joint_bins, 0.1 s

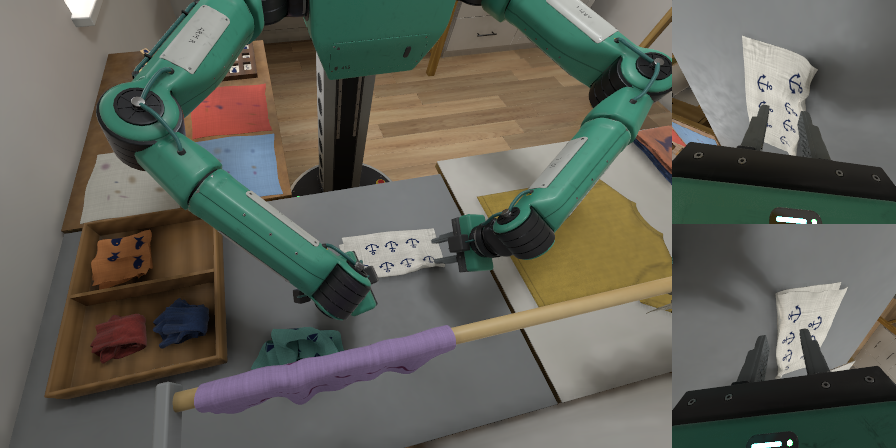R joints 85 34 -109 79 -58 71 -63, 594 -151 76, -36 35 -87, -93 -19 31, 37. L joints 81 24 -100 81 -68 73 -45, 571 43 82, -36 -29 -89, 93 -15 -33, 35. Torso joints 653. Base. Camera 826 -283 719, -50 15 -85, 24 97 3

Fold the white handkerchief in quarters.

129 127 129 128 125 131 120 87 131 124 126 130 124 132 126 88 128 128 128 128
